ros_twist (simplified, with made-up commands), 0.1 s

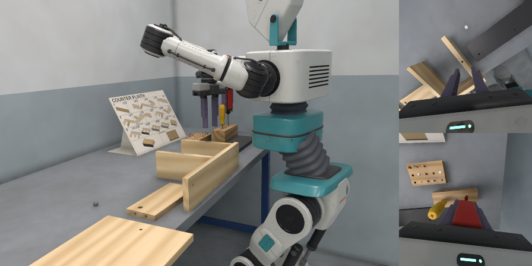R 553 -316 158, 0 -1 -100, 3 -100 1, 42. L 320 115 172, 0 0 -100, -23 -97 0, 36. Base. Camera -502 1101 420, 65 -73 -21, -75 -66 -3

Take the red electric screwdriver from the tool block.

right_twist: {linear: {x: 0.006, y: 0.014, z: 0.149}, angular: {x: 0.00, y: 0.00, z: 0.00}}
right_gripper: {position: 0.032}
left_twist: {linear: {x: 0.000, y: 0.000, z: 0.000}, angular: {x: 0.00, y: 0.00, z: 0.00}}
left_gripper: {position: 0.036}
cmd_vel: {linear: {x: 0.000, y: 0.000}, angular: {z: 0.00}}
